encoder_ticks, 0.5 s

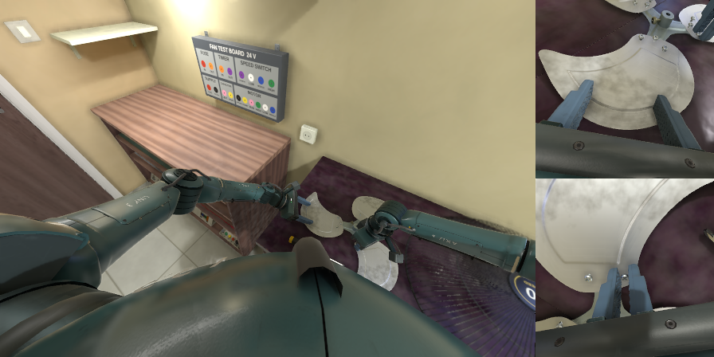R joints 57 49 -96 93 -115 62 -164, 403 -252 769, -1 0 -100, -58 81 1, 11. L joints 58 9 -110 46 -9 29 -111, 503 -68 767, 12 -82 -55, -99 -14 0, 72. Torso joints 470. Base. Head 11 49. Camera 102 16 1395, 65 13 -75, 20 -98 0
2698,2601,958,3111,737,2757,187,11,2703,2146,794,2570,1942,2376,783,72,470,0,0,2048,2179,2602

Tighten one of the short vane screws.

2679,2585,986,3086,737,2766,363,8,2693,2126,775,2532,1935,2383,793,73,468,0,0,2048,2179,2600
